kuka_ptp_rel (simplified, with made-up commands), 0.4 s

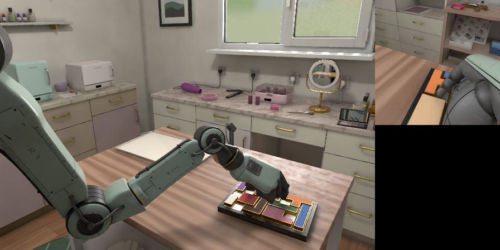R joints 44 16 103 -17 -74 64, 521 -495 45, 49 -9 -87, -18 -98 0, 48, tips 20 9 149, 20 102 150, 8 52 87, -13 48 77. Torso joints 625. Base. Camera -239 -572 520, 87 37 -33, 39 -92 -3

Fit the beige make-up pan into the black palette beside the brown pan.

PTP_REL {A1 -0.30, A2 -0.69, A3 11.66, A4 0.38, A5 -10.54, A6 -3.06}
GRIP(76.6)
SET_thumb({thumb_x -0.3, thumb_y -13.1, thumb_z -0.8})
SET_index({index_x -0.1, index_y 12.0, index_z -0.8})
